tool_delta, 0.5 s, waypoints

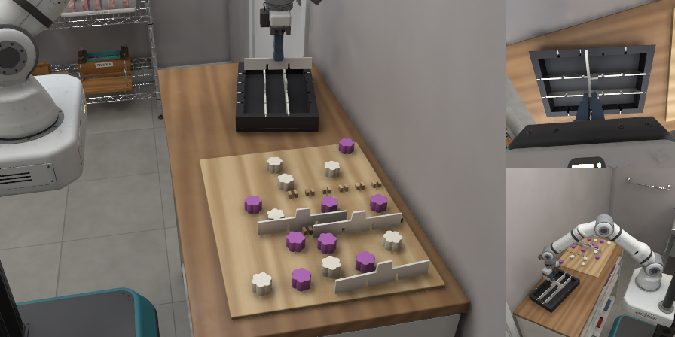R 56 594 1332, 0 100 0, 4 0 -100, 3. Base. Camera 723, -1 57 82, 100 1 0

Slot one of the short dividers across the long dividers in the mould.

R497427521501500505497 B500500500
